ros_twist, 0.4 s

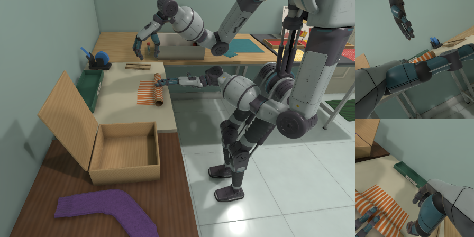R 564 -215 946, -6 -3 -100, 98 16 -6, 55, tips 21 20 153, 30 96 155, 6 96 154. L 420 -128 745, 48 -6 -88, -88 -4 -48, 119, tips 155 -9 50, 37 -178 118, 6 -192 123. Base. Camera 555 830 1384, -13 -76 -64, -99 12 6

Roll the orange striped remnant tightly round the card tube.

right_twist: {linear: {x: 0.044, y: -0.034, z: 0.045}, angular: {x: -0.01, y: 0.15, z: 0.40}}
right_gripper: {position: 0.055}
right_thumb: {thumb_x: 0.000, thumb_y: 0.000, thumb_z: 0.000}
right_index: {index_x: 0.000, index_y: 0.000, index_z: 0.000}
right_middle: {middle_x: 0.000, middle_y: 0.000, middle_z: 0.000}
left_twist: {linear: {x: 0.000, y: 0.000, z: 0.000}, angular: {x: 0.00, y: 0.00, z: 0.00}}
left_gripper: {position: 0.119}
left_thumb: {thumb_x: 0.000, thumb_y: 0.000, thumb_z: 0.000}
left_index: {index_x: 0.000, index_y: 0.000, index_z: 0.000}
left_middle: {middle_x: 0.000, middle_y: 0.000, middle_z: 0.000}
cmd_vel: {linear: {x: 0.000, y: 0.000}, angular: {z: 0.000}}
